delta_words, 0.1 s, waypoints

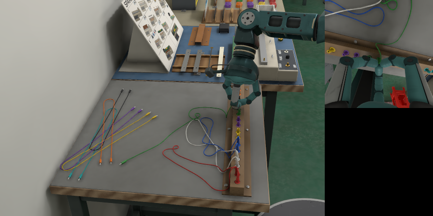R 190 636 983, -1 100 1, 43 0 90, 1, tips 0 -11 135, 10 6 135, -3 2 134. Base. Camera 677, -3 54 84, 100 6 0

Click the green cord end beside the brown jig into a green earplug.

R down 1 tipright 1 open 4t500498500i502501500m498501500 B500500500
